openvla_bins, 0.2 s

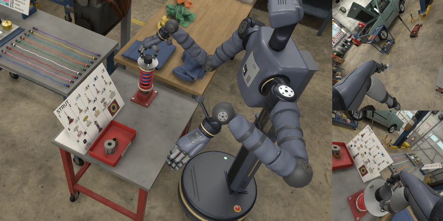R -97 -298 1809, -12 65 75, -99 -1 -15, 44, tips 15 17 124, 24 77 126, 6 75 126, -11 43 56, -22 42 51. L 61 156 1147, -11 64 76, 86 -32 40, 96, tips 15 12 123, 21 -106 124, 4 -106 125, -13 -107 122, -28 -104 102. Base. Camera 1512, 11 -65 -76

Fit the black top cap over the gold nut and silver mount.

128 128 128 128 128 128 157 128 121 128 128 135 128 128 137 128 128 126 131 128 127 130 128 128 128 128 128 128 255 128 128 128 128 128 128 128 128 128 128 128 128 128 128 128 128 128 128
